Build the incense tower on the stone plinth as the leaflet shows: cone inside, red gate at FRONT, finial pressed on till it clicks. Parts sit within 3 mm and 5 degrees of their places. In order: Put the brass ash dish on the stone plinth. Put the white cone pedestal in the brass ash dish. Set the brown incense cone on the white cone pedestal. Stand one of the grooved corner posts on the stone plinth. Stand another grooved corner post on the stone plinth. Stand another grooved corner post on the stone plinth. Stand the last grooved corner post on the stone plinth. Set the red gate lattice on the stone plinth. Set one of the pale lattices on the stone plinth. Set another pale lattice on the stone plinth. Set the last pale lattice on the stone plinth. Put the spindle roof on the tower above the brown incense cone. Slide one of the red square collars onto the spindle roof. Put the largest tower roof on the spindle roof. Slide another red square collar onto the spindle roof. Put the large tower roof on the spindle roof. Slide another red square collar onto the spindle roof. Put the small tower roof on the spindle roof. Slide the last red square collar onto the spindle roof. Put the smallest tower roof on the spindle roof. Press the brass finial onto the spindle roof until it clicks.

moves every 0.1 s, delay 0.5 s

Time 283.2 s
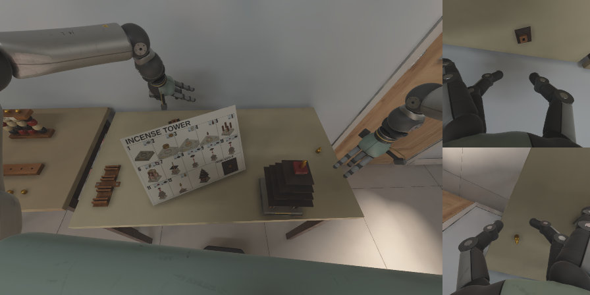C555 R632655336500600499414499449046t500467645i523602629m500531647r477603629e630545271 L443626399493588547401500487046t500533645i523399631m500469647r477400631e398538315

L498541505502496501500
L500528500
L501514498
hold
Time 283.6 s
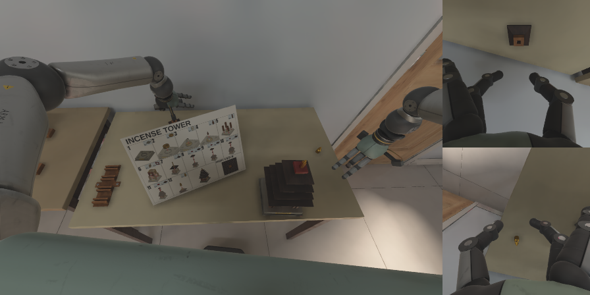C555 R631656336500600499414499448046t500467645i523602629m500531647r477603629e631546272 L438650409483585549406500467046t500533645i523399631m500469647r477400631e409553321

hold
hold
L500507498t500499500i500498498m500502500r500498498
L500514498t500495500m500506500
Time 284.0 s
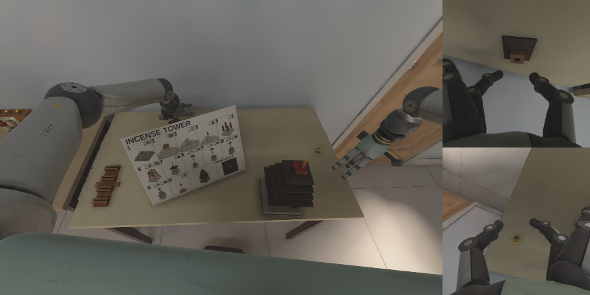C555 R631656336500600499414499448046t500467645i523602629m500531647r477603629e630546271 L436668413478584550408500460046t500533645i523399631m500469647r477400631e419566321

L500516498t500492500m500509500
L499512499t500489500i500498498m500511500
L499507498t500488500m500511500r500497497
Lt500498500i500498498m500504499
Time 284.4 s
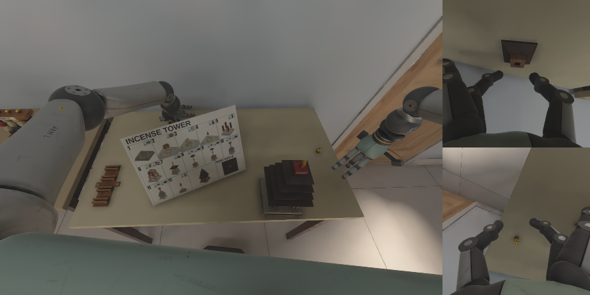C555 R631656336500600499414499448046t500467645i523602629m500531647r477603629e631546272 L437669413479584550408500461046t500533645i523399631m500469647r477400631e419567321

Lt500494498i500500499m500510496r500499499
L499499499t500490496i500503502m500519492r500502501
Lt500486495i500505504m500522491r500505504
Lt500486495i500505504r500506504
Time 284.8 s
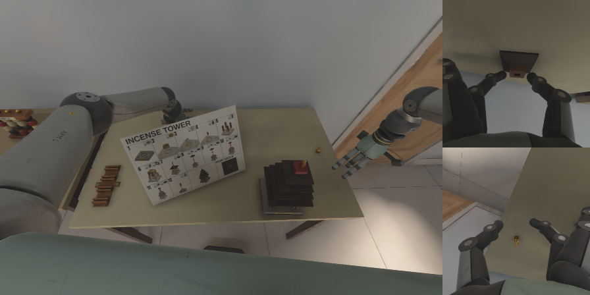C555 R631656336500600499414499448046t500467645i523602629m500531647r477603629e630546271 L437675413478584550408500461033t500527645i523400631m500476647r477401632e422572321

Lt500485495i500504503r500504503
Li500503502r500503502
hold
hold
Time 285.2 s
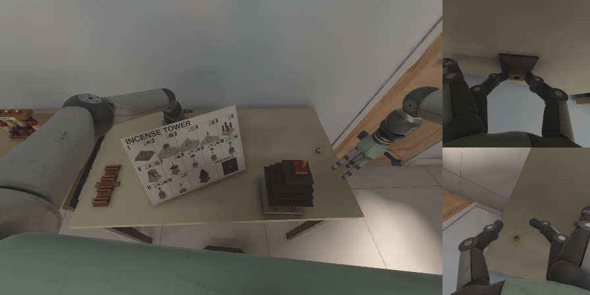C555 R631656336500600499414499448046t500467645i523602629m500531647r477603629e630546272 L437676413479584550408500461024t500523645i523403634m500481646r477402633e423572321

hold
hold
hold
L498499498
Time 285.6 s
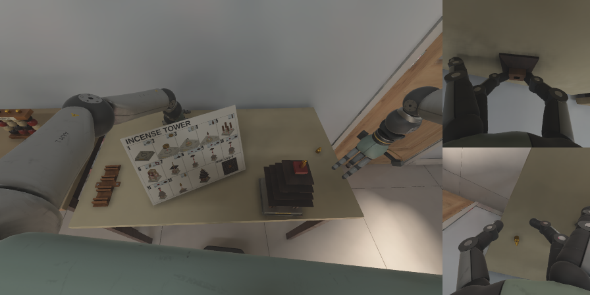C555 R631656336500600499414499448046t500467645i523602629m500531647r477603629e630546271 L437676413479584550408500461023t500522644i523410639m500482646r477411640e423572321

hold
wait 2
L500485499
L502470498500501500500e492479504
L510455495500505500500
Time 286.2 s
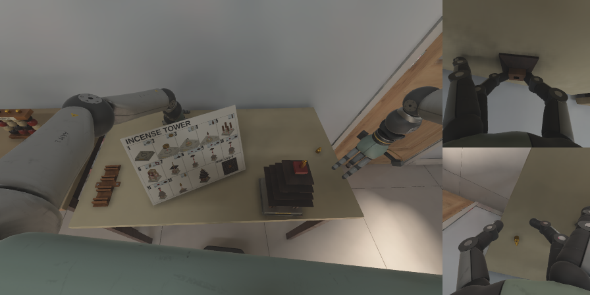C555 R631656336500600499414499448046t500467645i523602629m500531647r477603629e630546271 L437676413479584550408500461022t500522644i523413641m500482646r477413642e422572321

L519447490500509500500
L524441489500510500500
L525441489500511500500e486465499
L526442487499512500500e490466499
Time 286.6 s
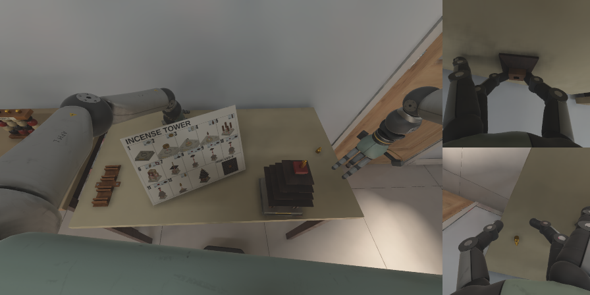C555 R631656336500600499414499448046t500467645i523602629m500531647r477603629e630546271 L437674412479584550408500461022t500522644i523413641m500482646r477413642e421571321

L527443484499513500500e491468497
L529444480500513499500e491470496
L530447477500514499500e493471495
L532451473499515500500
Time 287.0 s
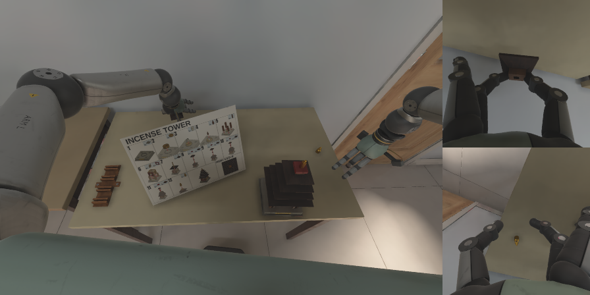C555 R631656336500600499414499448046t500467645i523602629m500531647r477603629e631546271 L444652410484583553404500471022t500522644i523413641m500482646r477413642e412556321

L533454470499516500500
L537461466500518500500
L540467462500519500500
L541476460499520499500e503486498
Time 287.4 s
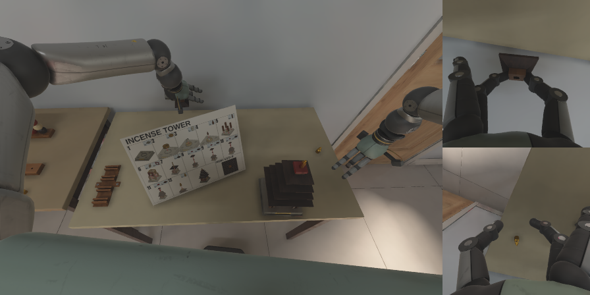C555 R631656336500600499414499448046t500467645i523602629m500531647r477603629e630546271 L457628403495584555401501490022t500522644i523413641m500482646r477413642e406541319

L543482458499521499500e504488499
L543485457500521500500e507491501
L545485456500521500500e511492503
L545487456499520499500e514493504
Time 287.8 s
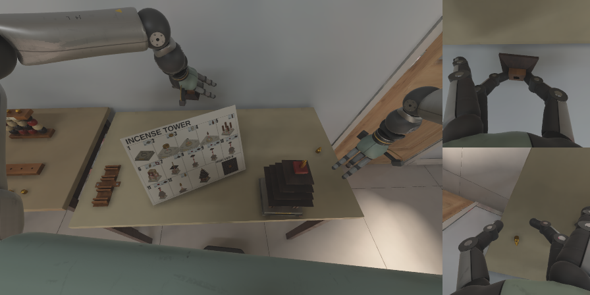C555 R631656336500600499414499448046t500467645i523602629m500531647r477603629e630546272 L472608391509584554401501515022t500522644i523413641m500482646r477413642e403530316

L545488457499520499500e517494505
L544488457500519500500e521493506
L545488457500519500500e524492506
L546489457499518499500e528493506
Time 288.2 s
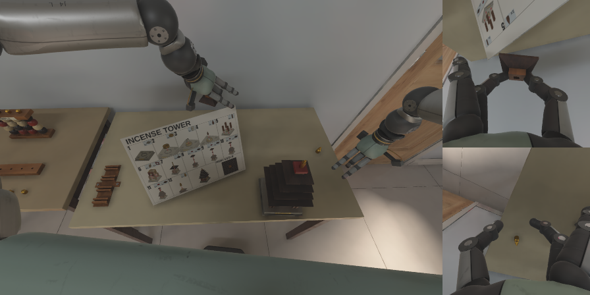C555 R631656336500600499414499448046t500467645i523602629m500531647r477603629e630546272 L491599373525584549410501544022t500522644i523413641m500482646r477413642e404525316

L547489456499518499500
L545490457500518500500
L544492458500519500500
L546498458499524499500
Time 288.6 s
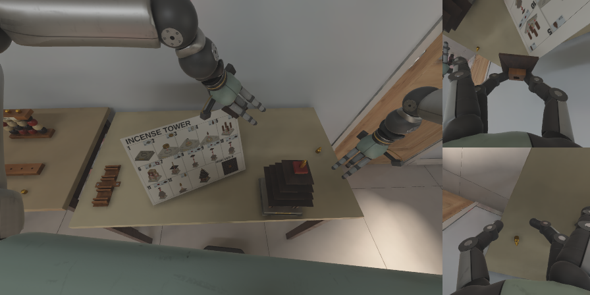C555 R631656336500600499414499448046t500467645i523602629m500531647r477603629e630546272 L511594354538584539427501569022t500522644i523413641m500482646r477413641e412521317

L545507460499529499500e533508506
L540516465500531499500
L533523471500529499500
L518524483500517499500
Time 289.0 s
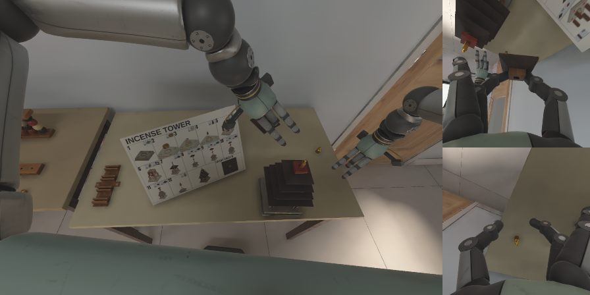C555 R631656336500600499414499448046t500467645i523602629m500531647r477603629e630546272 L532589335547584527449502586022t500522644i523413641m500482646r477413641e425517320

L505519493500506499500
L498511498
hold
hold
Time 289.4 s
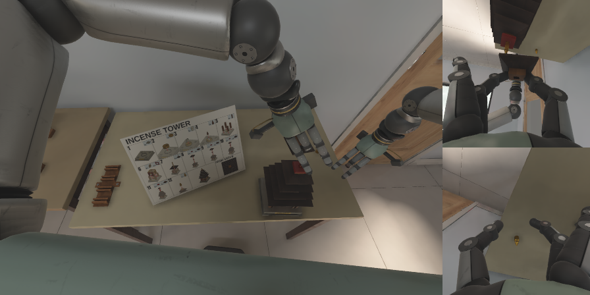C555 R631656336500600499414499448046t500467645i523602629m500531647r477603629e630546272 L552593317554584505487503599022t500522644i523413641m500482646r477413641e440520322

hold
L499502499
L499505500
L499506500
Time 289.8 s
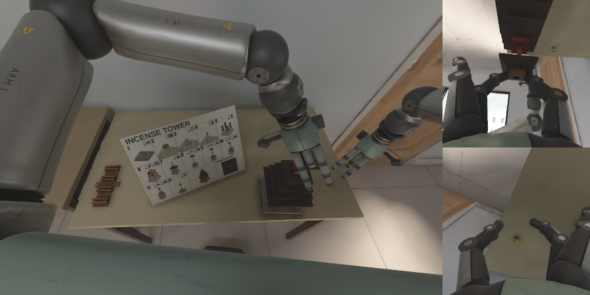C555 R631656336500600499414499448046t500467645i523602629m500531647r477603629e630546272 L557601312554584496503503600022t500522644i523413641m500482646r477413641e444526323

L498504499
L498503498
L499502499
L499502499
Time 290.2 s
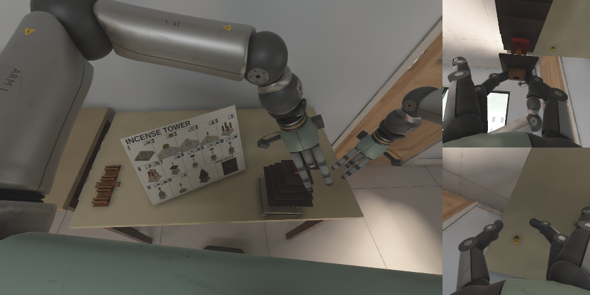C555 R631656336500600499414499448046t500467645i523602629m500531647r477603629e630546272 L557602312555584496503503600022t500522644i523413641m500482646r477413641e444527324

hold
L498501499
L498501499
hold
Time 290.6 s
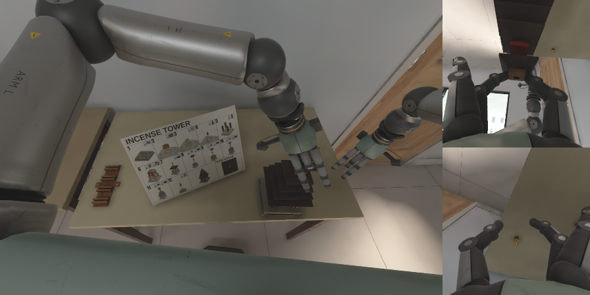C555 R631656336500600499414499448046t500467645i523602629m500531647r477603629e630546272 L557604313555584496503503600022t500522644i523412641m500482646r477413641e444528324

L499500499
hold
hold
L498506499
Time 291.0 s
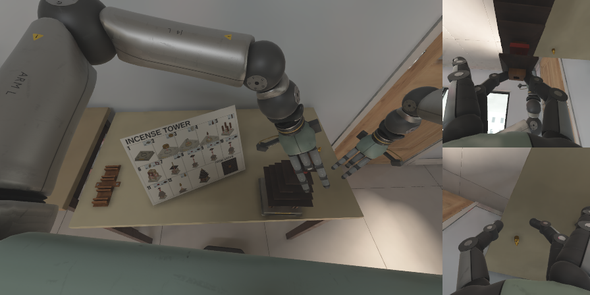C555 R631656336500600499414499448046t500467645i523602629m500531647r477603629e630546272 L557605313555584496503503600022t500522644i523412641m500482646r477413641e444529324

L498513499
L499514499
L499510499
L498505498
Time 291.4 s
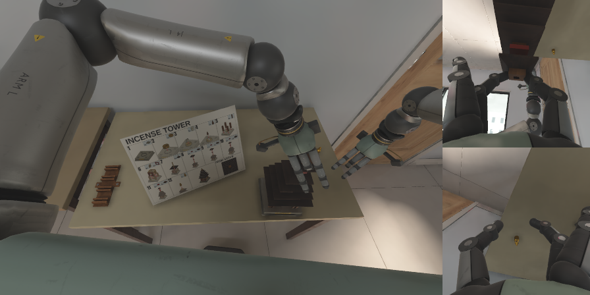C555 R631656336500600499414499448046t500467645i523602629m500531647r477603629e630546272 L557606313555584496503503600022t500522644i523412641m500482646r477413641e445529324

L498501498
hold
hold
Lt500493498i500499500m500511497r500499500
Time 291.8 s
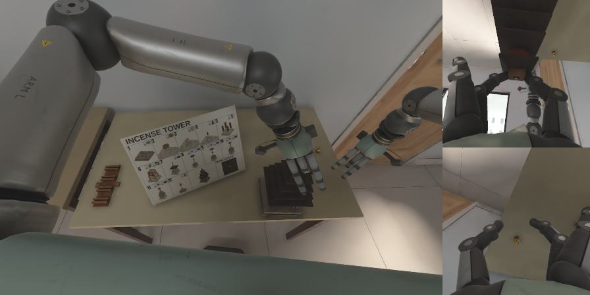C555 R631656336500600499414499448046t500467645i523602629m500531647r477603629e630546272 L557610313555584496503503600022t500521644i523412641m500481646r477413641e445532325

Lt500499500m500501500
Lt500501500m500499500
Lt500501500
Lt500501500i500502501m500500499r500502501
Lt500501500m500499500
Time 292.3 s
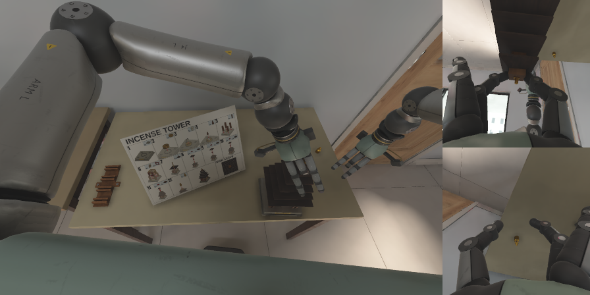C555 R631656336500600499414499448046t500467645i523602629m500531647r477603629e630546272 L556612312555584496503503600022t500521644i523412641m500481646r477413641e445533325

Lt500505500i500501501m500495500r500501501
Lt500507500i500492495m500492500r500492495
L499499499i500488491m500494500r500488492
Lt500503500i500492494r500489491
Lr500492493
Li500496497r500493494
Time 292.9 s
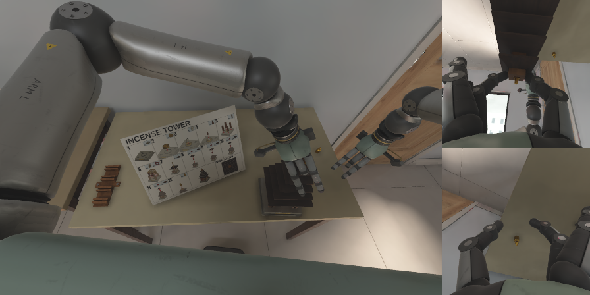C555 R631656336500600499414499448046t500467645i523602629m500531647r477603629e630546272 L556612312555584496503503600027t500524645i523414641m500479646r477414642e445533325

Li500490491
Li500490492
Li500493494
Lr500496496
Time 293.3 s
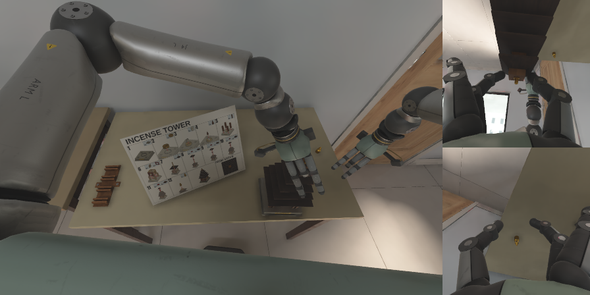C555 R631656336500600499414499448046t500467645i523602629m500531647r477603629e630546272 L556612312555584496503503600039t500530645i523407637m500473646r477405635e445533325

hold
R496499503500504500500t500503500m500497500 L496495499
R492501511500510500500t500504500m500495500 L491487500e493489498
R486503522500517501500t500504500 L483480500500500501500
R480504532500525502500t500501500m500499500 L475478501500500502500
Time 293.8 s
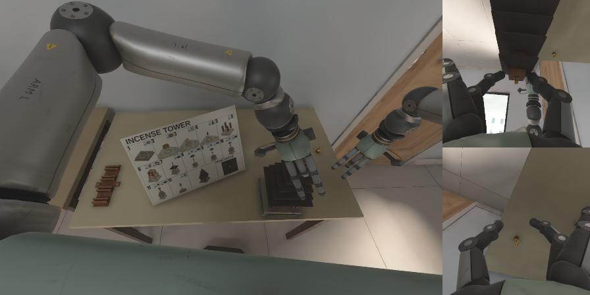C555 R631656336500600499414499448046t500467645i523602629m500531647r477603629e630546272 L556612312555584496503503600039t500530645i523399631m500473646r477401632e445533325

R477505540500531502500t500504500i500497502m500494499r500498501 L463484502500500506500
R475507544499534502500t500501500i500501500m500499500r500500499 L449494503501500512500
R476510541500532502500m500498500r500500499 L441501503501500516500
R480513533500527502500t500504499i500498502m500494498r500498502 L438504503501500517500e481479491
